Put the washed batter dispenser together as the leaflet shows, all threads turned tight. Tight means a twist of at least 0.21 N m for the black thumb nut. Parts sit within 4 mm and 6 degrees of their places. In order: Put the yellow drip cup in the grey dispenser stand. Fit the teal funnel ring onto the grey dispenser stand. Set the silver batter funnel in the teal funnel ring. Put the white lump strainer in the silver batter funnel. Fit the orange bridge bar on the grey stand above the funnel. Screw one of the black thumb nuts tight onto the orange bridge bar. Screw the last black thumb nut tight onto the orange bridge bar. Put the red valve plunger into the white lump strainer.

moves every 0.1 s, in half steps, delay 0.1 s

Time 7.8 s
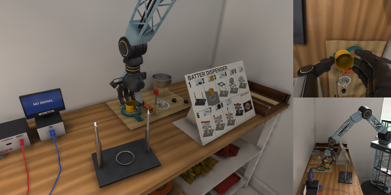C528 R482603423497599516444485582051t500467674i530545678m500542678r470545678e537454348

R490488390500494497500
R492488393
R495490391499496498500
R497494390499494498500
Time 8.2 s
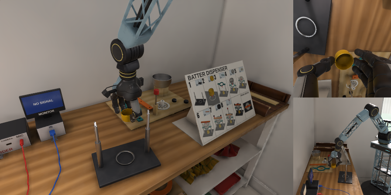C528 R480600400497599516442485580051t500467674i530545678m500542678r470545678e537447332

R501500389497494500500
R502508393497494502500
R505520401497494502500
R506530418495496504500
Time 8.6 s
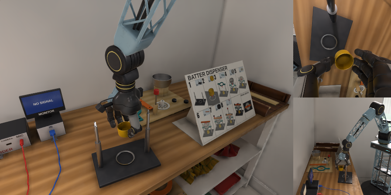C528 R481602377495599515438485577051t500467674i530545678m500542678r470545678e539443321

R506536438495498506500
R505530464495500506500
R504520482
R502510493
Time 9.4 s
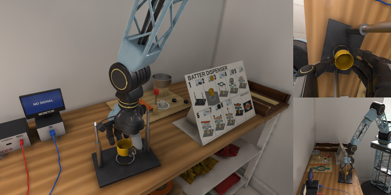C528 R482609367491599511438486577051t500467674i530545678m500542678r470545678e539443321

hold
hold
R500506500
R499514498
R499526498500500503500
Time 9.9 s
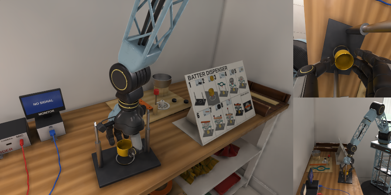C528 R482610367491599511438486577051t500467674i530545678m500542678r470545678e539444322

R499532498
R500528497
R500520497
R500514500
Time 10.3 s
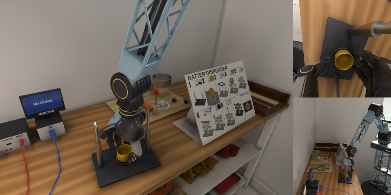C528 R481617366490599511438485577051t500467674i530545678m500542678r470545678e535448324

R501512502
hold
hold
hold
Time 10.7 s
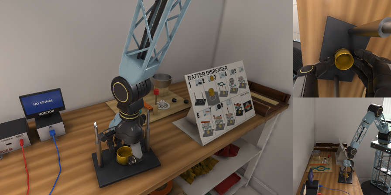C528 R481618366490599511439485577051t500467674i530545678m500542678r470545678e535449325

Rt500504499m500495499
Rt500501500m500499500
R500500500t500499500m500501500
Rt500499500i500501500r500501500
Rt500499500i500502500r500502500
Rt500498500i500503500m500501500r500503500
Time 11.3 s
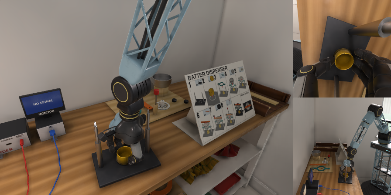C528 R481618366490599511439485577054t500466674i530545678m500544678r470545678e535449325

Rt500494500i500506500m500505500r500506500
Rt500485501i500508500m500509500r500508500
Rt500486501i500506500m500506500r500506500
Ri500502500m500502500r500502500
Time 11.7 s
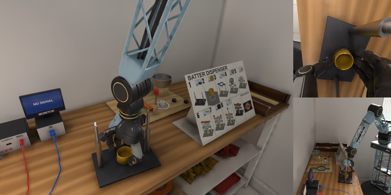C528 R481618366490599511439485577064t500460675i530551678m500548678r470551678e535449325

Rt500495501i500499500m500498500r500499500
Ri500498500r500498500
R500496500t500498500i500497500r500497500
R500488500t500499500i500497500r500497500
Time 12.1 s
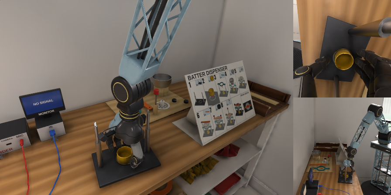C528 R481618366490599511439485577076t500450676i530552678m500549678r470552678e535449325

R500476500i500497500r500497500
R501464502
R502464506
R503474508
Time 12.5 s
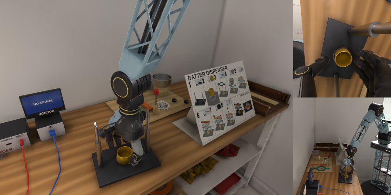C528 R481612367490599511439485577076t500450676i530549678m500549678r470549678e538444324

R500486507
hold
hold
hold
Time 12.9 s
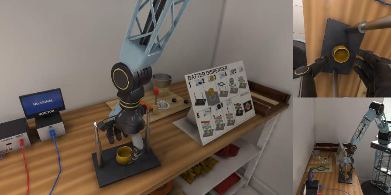C528 R482610368490599511439485577076t500450676i530549678m500549678r470549678e539443324

Rt500497501i500504501m500502501r500504501
Rt500487504i500517501m500512503r500517501
Rt500477504i500548495m500527503r500548495
Rt500468501i500561485m500534500r500561485
Rt500471498i500549483m500528497r500549483
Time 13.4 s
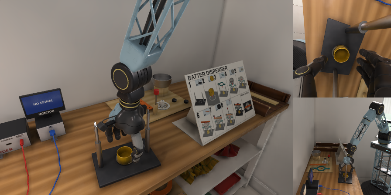C528 R482610368490599511439485577101t500438679i530569680m500562681r470569680e539443323

Ri500525486r500525486
Rt500489497i500513490r500513490
Ri500509493r500509493
Ri500506495r500506495
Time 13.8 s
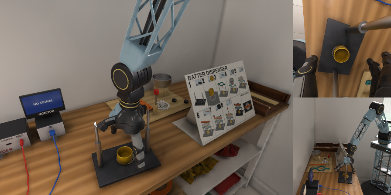C528 R482610368490599511439485577152t500409677i530620660m500590679r470620660e539443323

R498496501500498500500t500502499m500497499
R495492506500496500500t500507500m500494500
R488486514500490500500t500509499i500501499m500491499r500501499
R481478524500484500500t500510499m500491500
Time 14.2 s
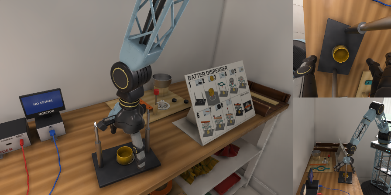C528 R481609369490599511437485576148t500413677i530624657m500585678r470624657e540443325

R475474539499478498500t500509499m500490500
R468474554499470498500t500508500m500490500
R467482570498466497500t500507500m500489500
R472490579498466497500t500507500m500489500
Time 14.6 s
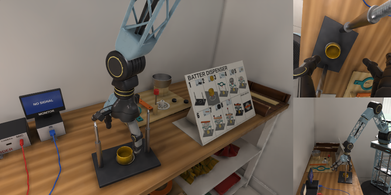C528 R475603378489599509423486563125t500424676i530624657m500572678r470624657e541444335

R477498582498464497500t500507500m500489500e501526574
R482502586496464498500t500507500m500489500e502528576
R487506585496466498500t500507500m500489500e503532578
R491508584498466497500t500508500m500489500
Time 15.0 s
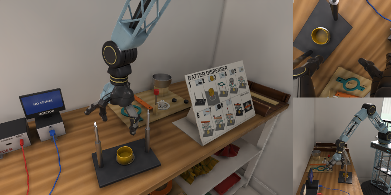C528 R471603393491600504410490543106t500430676i530624657m500560678r470624657e541448346

R493512583500464497500t500509500m500489498
R494514582499464498500t500509499m500488492
R494514582499466498500t500509500m500488488
R497514582500466497500t500509500m500489485
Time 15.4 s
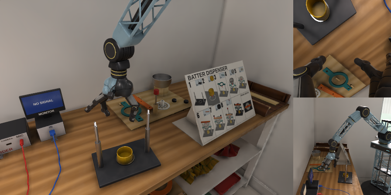C528 R469606413494600500401494515079t500441676i530624657m500543673r470624657e543459366

R495516579500464497500t500509500m500491490
R495518576500464497500t500509496m500491494
R497520575502466499500t500510491m500490498
R497520570502466499500t500511486m500490499
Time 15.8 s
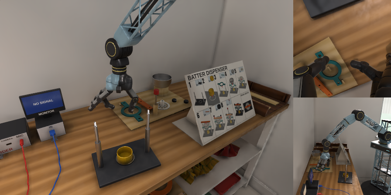C528 R468609428497600499400496491059t500450675i530624657m500532661r470624657e543467375

R497518562500470500500t500511485m500495500
R500516553501474502500t500510490m500495500
R502510539501482502500t500509495m500496500
R500506523501488502500t500507499
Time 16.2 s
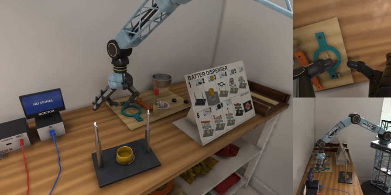C528 R468614443498600498406497467033t500466658i530624657m500522660r470624657e545478386

R498504511t500506500
Rt500505500
R500498500t500506500
hold
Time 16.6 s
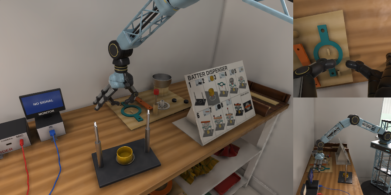C528 R468614445497600499407497463023t500473658i530624657m500520660r470624657e545479387

Rt500505500
Rt500500499i500499501m500497499r500499501
Rt500501500i500501500m500500501r500501500
Rm500499500
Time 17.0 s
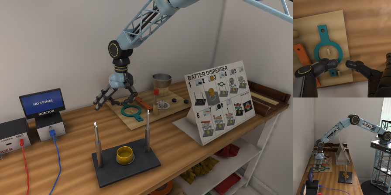C528 R468614445497600499407497463019t500476657i530625657m500518660r470625657e545479387

R500500500500498500500t500502500m500501500
Rt500502500m500501500
hold
R500504500
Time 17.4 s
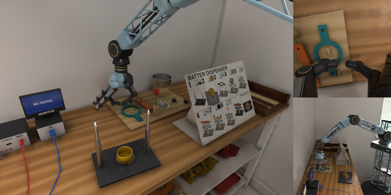C528 R468614445497600499407497463018t500478658i530625656m500519660r470625656e546479387

R502512499
R502526499502500499500
R503538500
R501542502
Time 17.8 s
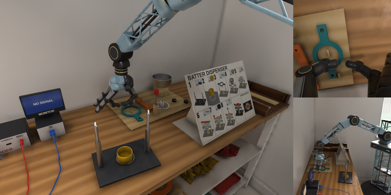C528 R468619445498600499407498463018t500478658i530625656m500519660r470625656e544482387

R501538502
R500530500
R499522498
R502516499
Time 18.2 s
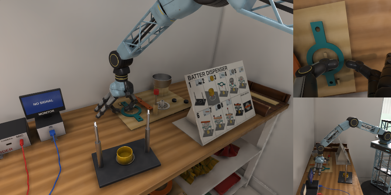C528 R468625445498600499407498463018t500478658i530625656m500519660r470625656e543486388

hold
hold
Rt500499501
hold
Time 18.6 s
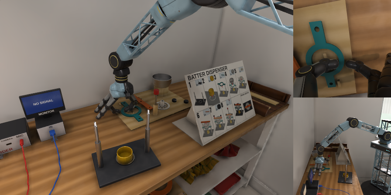C528 R468626445498600500407499462017t500479657i530625656m500519660r470625656e543487388

R497506500
R493504498t500499501
R489502496
R486504495t500500501
R488504494t500501501
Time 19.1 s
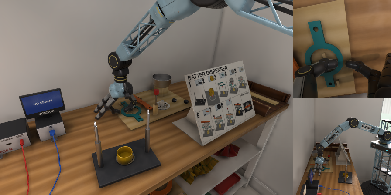C528 R467626445498600500407499463019t500477658i530625656m500519660r470625656e542488388

R488506494
R492508496t500502500
Rt500502500
hold
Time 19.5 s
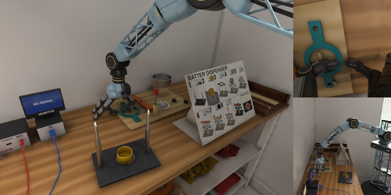C528 R465627444498600500407498462018t500478659i530625656m500519660r470625656e541489387

Rt500501500
R499502498
hold
hold
Rt500500499
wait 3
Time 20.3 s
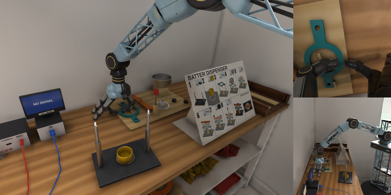C528 R465627444498600500407498462017t500479657i530625656m500519660r470625656e541489387

Rt500501500m500498500
Rt500505500m500495500
hold
Rt500501501m500495500
Rt500497501m500495500
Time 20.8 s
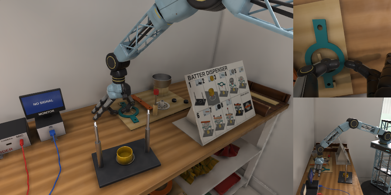C528 R465627444498600499407498463010t500482658i530625656m500515660r470625656e541489387

Rt500501499i500498502m500496498r500498502
Rt500502498i500496504r500496504
R502492499t500505498i500495504m500496497r500495504
R500482500i500496504r500496504
R500464500i500496503r500496503
